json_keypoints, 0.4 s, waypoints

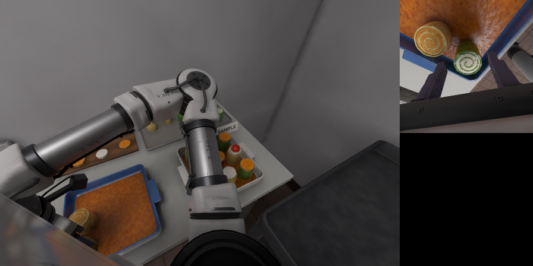R 213 323 89, -1 0 -100, 6 -100 0, 66. Base. Head 22 45. Camera 245 31 509, 66 26 -71, 37 -93 0
{"arm": {"points": [213.7, 322.9, 209.5, 210.2, 365.5, 89.4, 215.7, 279.5, 89.6]}, "base": [0.0, 0.0, 0.000], "head": [0.384, 0.786]}

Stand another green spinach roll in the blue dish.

{"arm": {"points": [375.4, 326.6, 226.7, 372.3, 369.5, 106.7, 377.6, 283.5, 106.7]}, "base": [-0.1, 0.0, 0.000]}
